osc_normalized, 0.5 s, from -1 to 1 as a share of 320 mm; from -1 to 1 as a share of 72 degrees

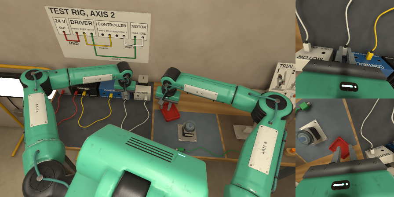R 562 -11 116, 0 0 -100, 4 100 0, 26. L 618 223 46, 0 1 -100, -18 98 1, 15. Base. Camera 12 -21 863, 61 12 -79, 24 -97 4

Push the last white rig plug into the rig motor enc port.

[-0.001, 0.000, 0.001, 0.000, 0.000, 0.000, 0.53, 0.029, 0.007, 0.000, 0.001, -0.006, -0.001, 1.00, -0.001, 0.000, 0.000]
